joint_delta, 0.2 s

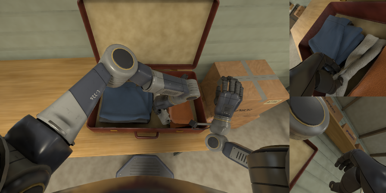R joints -81 -55 30 103 80 83 -45, 429 -315 1100, 96 -24 -18, 17 -4 98, 39, tips 15 20 125, 21 74 126, 4 74 126, -13 75 121, -28 77 109. L joints -29 78 -122 49 92 -85 155, 409 -91 898, -9 -13 -99, -25 -96 15, 7, tips 16 -39 122, 21 -61 125, 4 -62 125, -13 -57 122, -28 -60 109. Torso joints 717. Base. Head 1 60. Camera 100 -1 1561, 50 1 -87, 2 -100 0

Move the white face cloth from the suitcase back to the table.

R500500500500500500500501t500500500i500500500m500500500r500500500l500500500 L526523519517510484474493t500492497i500505499m500502499r500500500l500500500 B500500500 E500499
